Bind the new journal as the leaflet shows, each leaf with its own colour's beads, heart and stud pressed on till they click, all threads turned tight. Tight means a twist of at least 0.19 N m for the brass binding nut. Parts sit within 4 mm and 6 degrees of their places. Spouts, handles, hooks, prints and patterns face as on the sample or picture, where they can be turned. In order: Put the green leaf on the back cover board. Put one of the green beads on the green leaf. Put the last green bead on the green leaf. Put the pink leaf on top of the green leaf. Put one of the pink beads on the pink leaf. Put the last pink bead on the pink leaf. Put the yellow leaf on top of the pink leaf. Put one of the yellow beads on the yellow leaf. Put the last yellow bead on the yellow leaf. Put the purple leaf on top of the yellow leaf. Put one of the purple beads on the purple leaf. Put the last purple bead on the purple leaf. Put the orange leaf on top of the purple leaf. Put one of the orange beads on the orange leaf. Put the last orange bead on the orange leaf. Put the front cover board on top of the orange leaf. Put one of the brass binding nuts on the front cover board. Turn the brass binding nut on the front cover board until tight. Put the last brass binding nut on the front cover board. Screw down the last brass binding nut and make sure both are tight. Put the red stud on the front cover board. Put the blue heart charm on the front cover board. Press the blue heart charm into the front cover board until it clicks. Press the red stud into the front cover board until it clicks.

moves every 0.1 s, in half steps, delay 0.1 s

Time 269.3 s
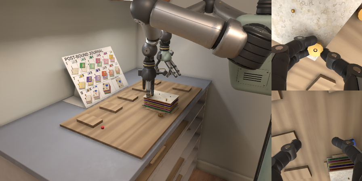C522 R542597560500600499579500438053t500464645i523603629m500534647r477603629e609496577 L515607501501600501486501401016t500515644i523492645m500481646r477413641e507501435

L504498501500552500500t500476487i500515492m500523490r500501500
L503498500500532500500t500478489i500513494m500521492
Lt500475486i500516492m500523490r500501501
Lt500472484i500518490m500526488r500504502
Lt500471483i500519490m500527488r500503502
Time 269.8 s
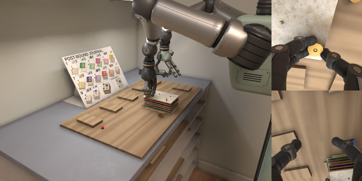C522 R542597560500600499579500438053t500464645i523603629m500534647r477603629e609495577 L515606502501600501457501409016t500515644i523491645m500481646r477414642e508500436

L501498499500504500500r500501500
L503498500500524500500r500501500
L504498501499544501500e510488513
L504498501499554501500r500503501
L506498500500552500500
